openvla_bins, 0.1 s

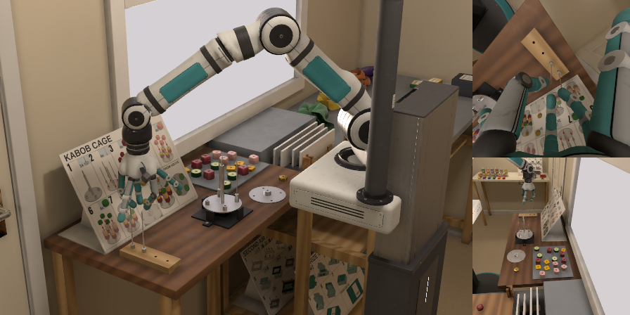R -251 119 1911, 0 92 40, -81 -24 54, 22, tips 0 -18 146, 112 -36 130, 12 16 147, -11 15 146, -113 -37 129. Base. Camera 1918, 0 -91 -41

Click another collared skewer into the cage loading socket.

128 132 130 128 128 128 33 128 129 128 128 128 128 127 127 128 129 127 128 128 128 128 128 128 128
